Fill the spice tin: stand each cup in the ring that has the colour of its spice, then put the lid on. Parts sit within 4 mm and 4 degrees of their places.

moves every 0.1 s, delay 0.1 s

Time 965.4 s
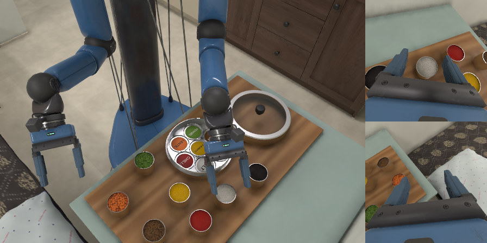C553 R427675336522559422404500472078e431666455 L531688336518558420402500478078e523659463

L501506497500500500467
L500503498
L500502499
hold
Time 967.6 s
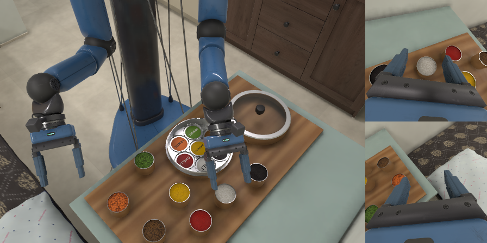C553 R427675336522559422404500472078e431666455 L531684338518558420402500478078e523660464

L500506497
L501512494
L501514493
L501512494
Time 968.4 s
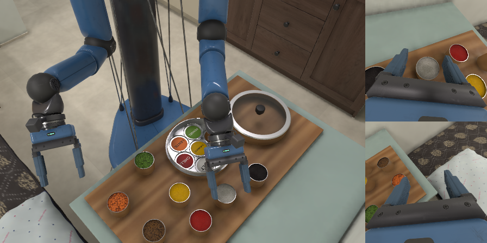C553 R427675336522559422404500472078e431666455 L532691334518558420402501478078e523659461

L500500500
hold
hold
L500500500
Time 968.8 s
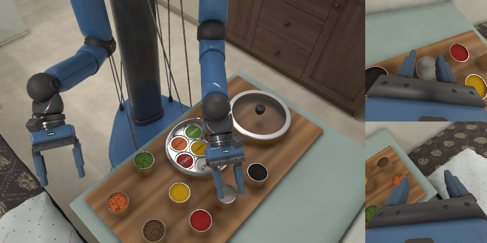C553 R427675336522559422404500472078e431666455 L532691334518558420402501478045e523659461

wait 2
L500492500
L500484501500500500533
L499478505
L498478508
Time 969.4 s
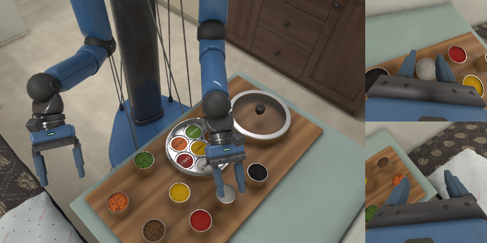C553 R427675336522559422404500472078e431666455 L532688334518558420402500478045e523659461

L498489508
L499501506
L500504503
L500502501
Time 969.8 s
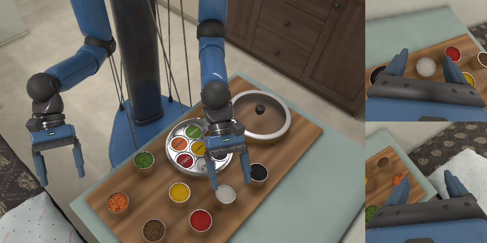C553 R427675336522559422404500472078e431666455 L531683338518558420402500478078e523660464

hold
hold
L501506497
L501512495
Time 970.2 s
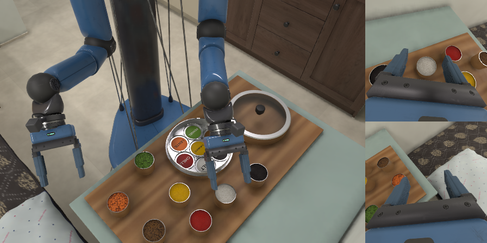C553 R427675336522559422404500472078e431666455 L531684338518558420402500478078e523660464

L501514494
L501512494
L501509496
L501506497500500501467
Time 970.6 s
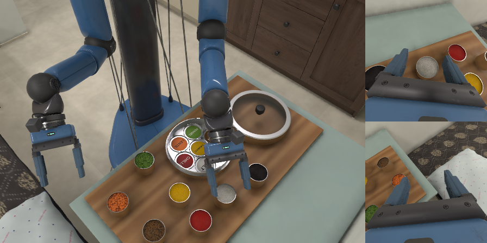C553 R427675336522559422404500472078e431666455 L532689335518558420402501478078e523659462

hold
L500502499500500500500
hold
hold
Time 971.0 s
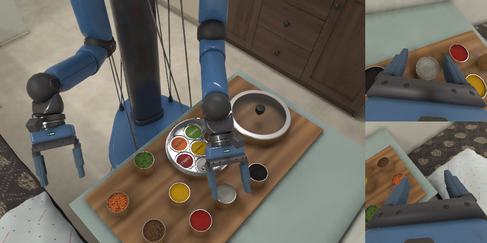C553 R427675336522559422404500472078e431666455 L532691334518558420402500478074e523659461

hold
hold
hold
hold
L500492501
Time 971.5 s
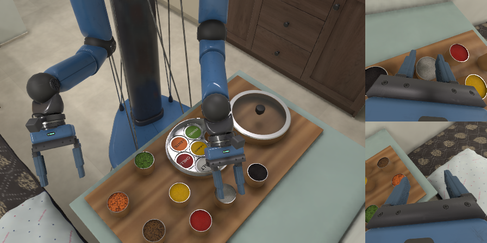C553 R427675336522559422404500472078e431666455 L532691334518558420402500478045e523659461

L500484501500500500533
L499478504
L498478507
L498489508
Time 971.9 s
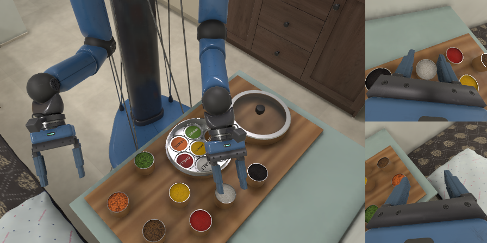C553 R427675336522559422404500472078e431666455 L532684336518558420402500478059e523659462

L499501506
L500504503
L500502501
hold
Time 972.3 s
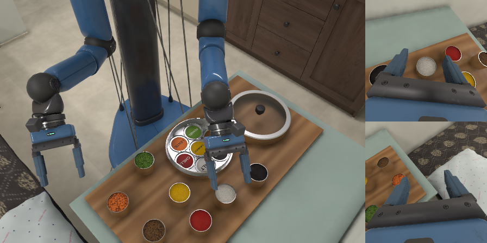C553 R427675336522559422404500472078e431666455 L531683338518558420402500478078e523660464

hold
L501506498
L501512495
L501514494
L501513494
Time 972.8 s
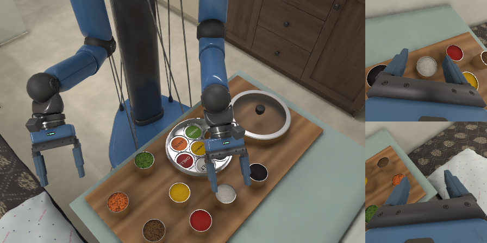C553 R427675336522559422404500472078e431666455 L531686337518558420402500478078e523659463

L501509496
L501505498500500500467
L500503499
L500502499
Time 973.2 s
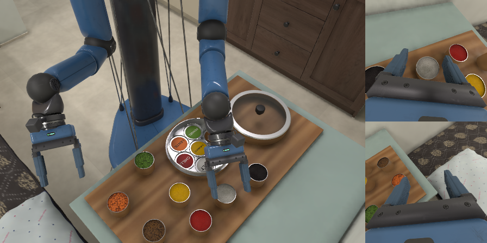C553 R427675336522559422404500472078e431666455 L532691335518558420402500478078e523659462

hold
hold
hold
hold
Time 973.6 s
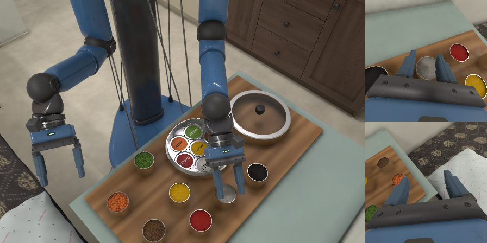C553 R427675336522559422404500472078e431666455 L532691335518558421402500478045e523659461

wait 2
L500492500
L500484501500500500533
L499479504
L498478508
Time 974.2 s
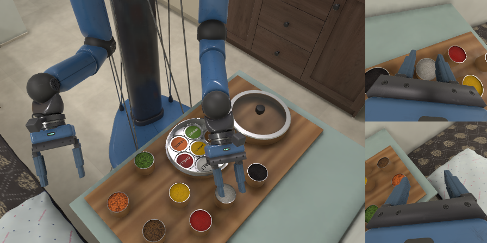C553 R427675336522559422404500472078e431666455 L532688335518558420402500478045e523659461

L499489508
L499501506
L500504503
L500502501
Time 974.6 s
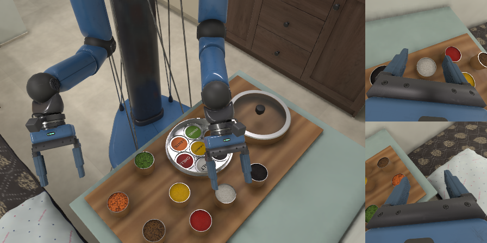C553 R427675336522559422404500472078e431666455 L531683338518558421402500478078e523660464

hold
hold
L500506497
L500512494
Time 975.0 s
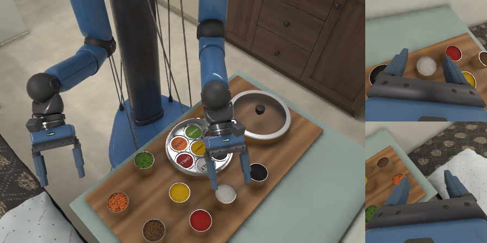C553 R427675336522559422404500472078e431666455 L531684338518558421402500478078e523660464

L501514494
L501512495
L501509496
L501506497499500500467
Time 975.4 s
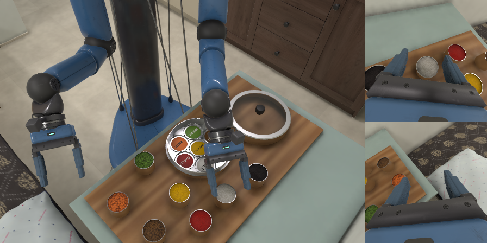C553 R427675336522559422404500472078e431666455 L532689335518558421402500478078e523659462

L500503498
L500502499
hold
hold
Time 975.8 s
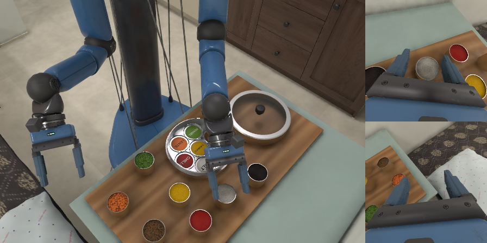C553 R427675336522559422404500472078e431666455 L532691334518557420402500478064e523659461

hold
hold
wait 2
L500492500
L500484501500500500533
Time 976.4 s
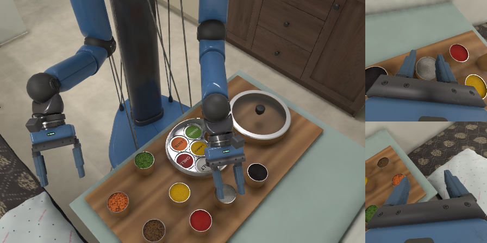C553 R427675336522559422404500472078e431666455 L532691334518557420402500478045e523659461

L499478504
L498478508
L499489508
L499501506
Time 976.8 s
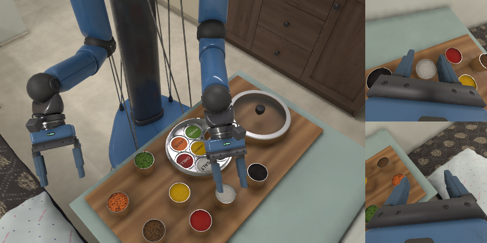C553 R427675336522559422404500472078e431666455 L531683336518557420402500478060e523659462

L500504503
L500502501
hold
hold
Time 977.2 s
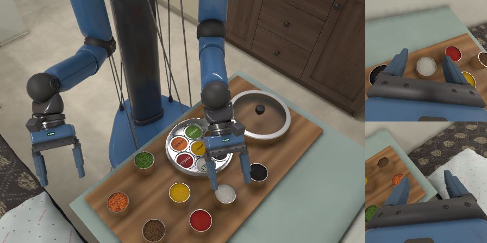C553 R427675336522559422404500472078e431666455 L531683338518557420402500478078e523660464

L500506498
L501512495
L501513493
L501512494
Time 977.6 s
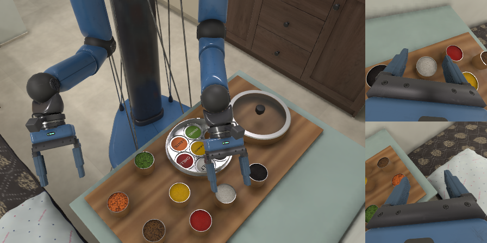C553 R427675336522559422404500472078e431666455 L531686337518557420402500478078e523660463

L501509496
L501506498500500500467
L500503499
L500502499
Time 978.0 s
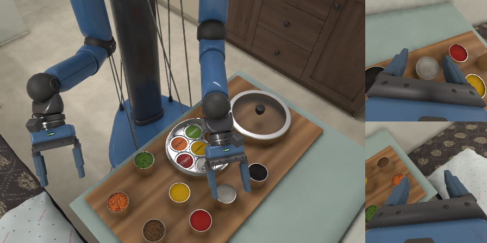C553 R427675336522559422404500472078e431666455 L532691335518557420402500478078e523659462

hold
hold
hold
hold
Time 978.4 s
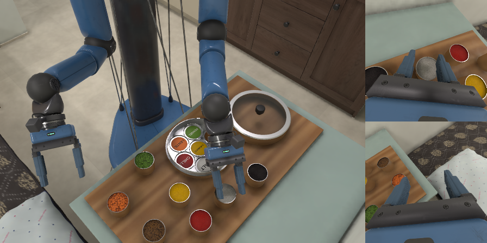C553 R427675336522559422404500472078e431666455 L532691334518557420402500478045e523659461

hold
hold
L500492501
L500484501500500500533
L499479504
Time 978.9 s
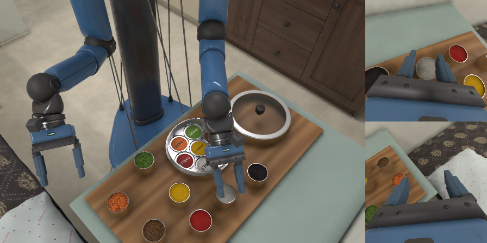C553 R427675336522559422404500472078e431666455 L532689335518557420402500478045e523659461

L498478507
L498489508
L499501506
L500504503
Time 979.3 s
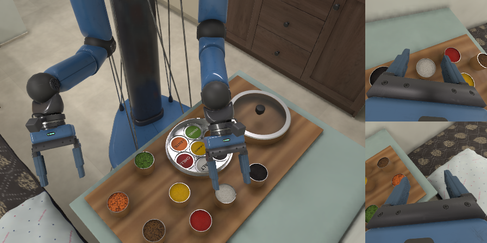C553 R427675336522559422404500472078e431666455 L531683337518557420402500478078e523659463

L500502501
hold
hold
L501506497
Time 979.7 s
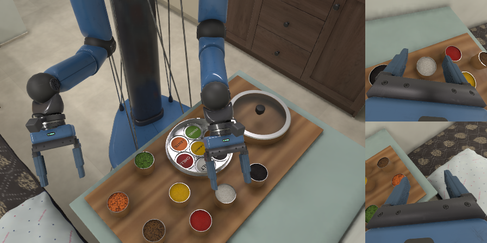C553 R427675336522559422404500472078e431666455 L531684338518557420402500478078e523660464

L501512495
L501514494
L501512494
L501509496
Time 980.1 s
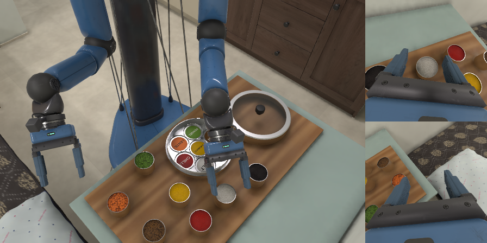C553 R427675336522559422404500472078e431666455 L532689336518558420402500478078e523659463

L501506497500500500467
hold
L500501499
L500501500
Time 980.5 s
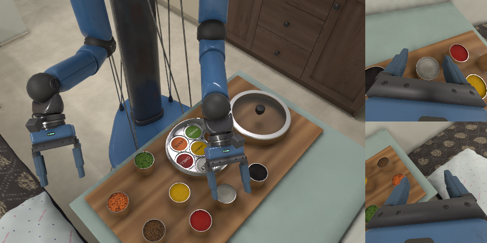C553 R427675336522559422404500472078e431666455 L532691335518557420402500478078e523659461

hold
hold
hold
hold
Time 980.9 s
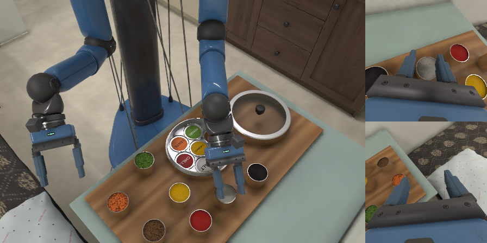C553 R427675336522559422404500472078e431666455 L532691334518557420402500478045e523659461

hold
L500492500
L500484501500500500533
L499478504
L498478507
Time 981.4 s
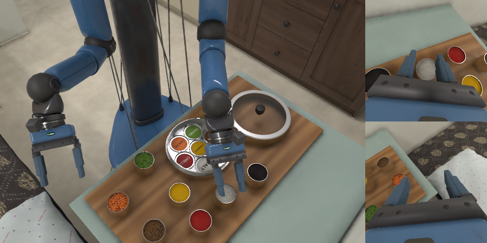C553 R427675336522559422404500472078e431666455 L532687335518557420402500478045e523659461

L498489508
L499501506
L500504503
L500502501
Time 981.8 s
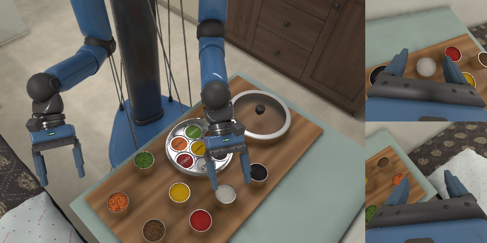C553 R427675336522559422404500472078e431666455 L531683338518557420402500478078e523660464

hold
hold
L500506498
L501512495
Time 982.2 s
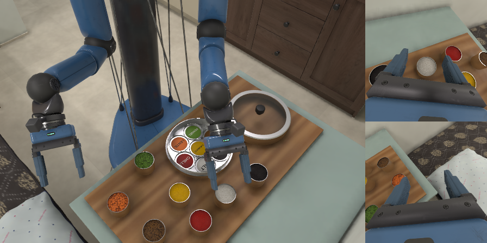C553 R427675336522559422404500472078e431666455 L531684338518557420402500478078e523660464

L501514493
L501512494
L501509496
L501506498500500500467
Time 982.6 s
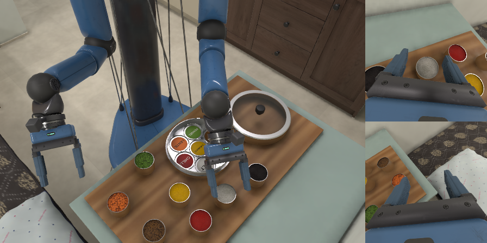C553 R427675336522559422404500472078e431666455 L532690335518558420402500478078e523659462

L500503499
L500502499
hold
hold
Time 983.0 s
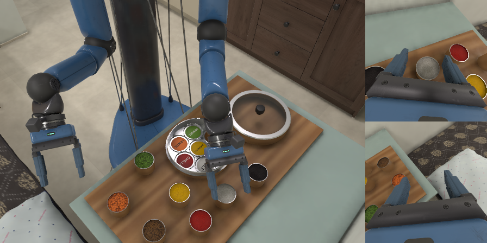C553 R427675336522559422404500472078e431666455 L532691334518558420402500478070e523659461

hold
hold
hold
hold
L500492501
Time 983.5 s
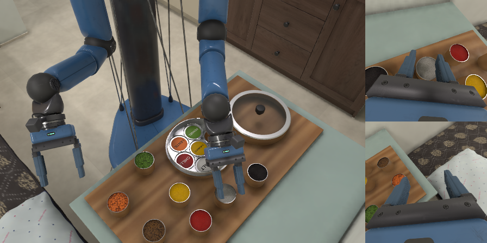C553 R427675336522559422404500472078e431666455 L532691334518558420402500478045e523659461

L500484501500500500533
L499478504
L498478507
L498489508
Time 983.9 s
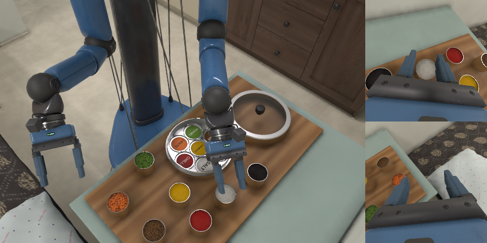C553 R427675336522559422404500472078e431666455 L532684336518557420402500478047e523659462

L499501506
L500504503
L500502501
hold
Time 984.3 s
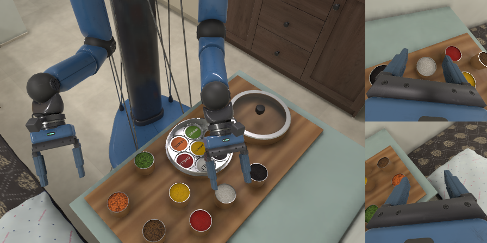C553 R427675336522559422404500472078e431666455 L531683338518558420402500478078e523660464

hold
L501506497
L501512495
L501514494
L501513494
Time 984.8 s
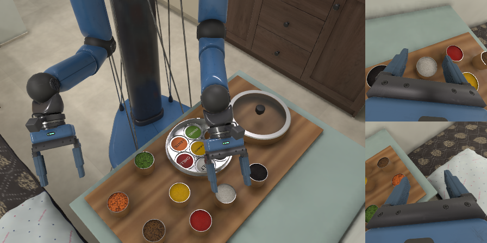C553 R427675336522559422404500472078e431666455 L531686337518558420402500478078e523659463

L501509496
L501505498500500501467
L500503499
L500502499500500500500
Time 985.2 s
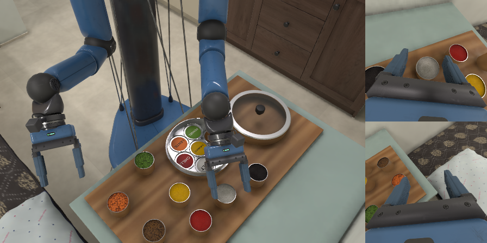C553 R427675336522559422404500472078e431666455 L532691335518558420402500478078e523659462

hold
hold
hold
hold
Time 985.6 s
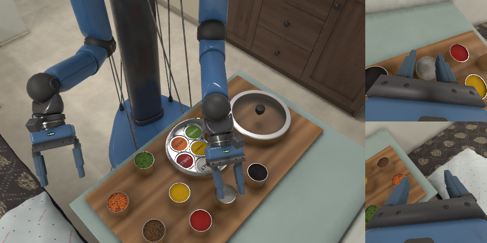C553 R427675336522559422404500472078e431666455 L532691334518558420402500478045e523659461

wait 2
L500492500
L500484501500500500533
L499479504
L498479508
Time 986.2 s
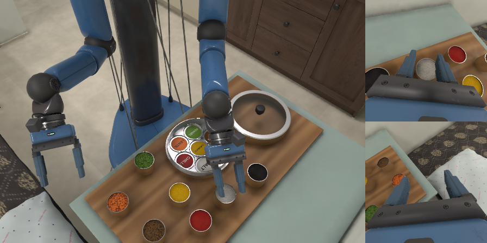C553 R427675336522559422404500472078e431666455 L532688335518558420402500478045e523659461

L498489508
L499501506
L500504503
hold
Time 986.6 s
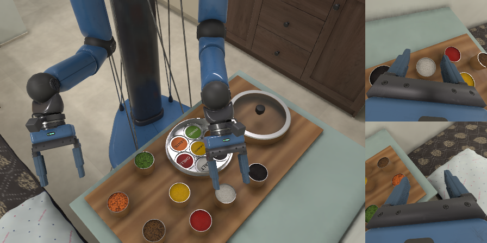C553 R427675336522559422404500472078e431666455 L531683338518558420402500478076e523660464

hold
hold
hold
L500506498
L501512495
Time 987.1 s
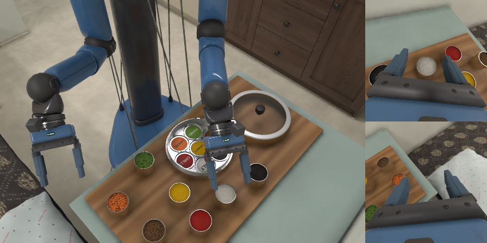C553 R427675336522559422404500472078e431666455 L531684338518558420402500478078e523660464

L501514494
L501513494
L501509496
L501505497500500500467
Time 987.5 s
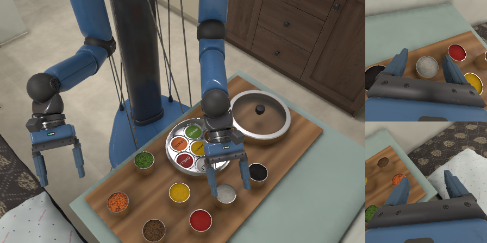C553 R427675336522559422404500472078e431666455 L532689335518558420402500478078e523659462

L500503499
L500502500
L500501500
hold
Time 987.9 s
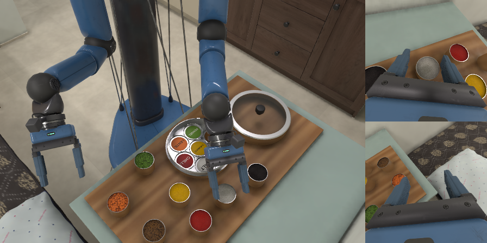C553 R427675336522559422404500472078e431666455 L532691335518558420402500478063e523659461

hold
hold
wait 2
L500492500
L499484501500500500533
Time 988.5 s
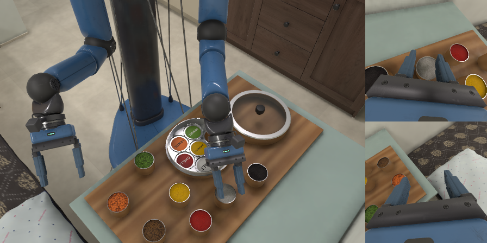C553 R427675336522559422404500472078e431666455 L532691335518558420402500478045e523659461

L499478504
L499478508
L499489508
L499501506
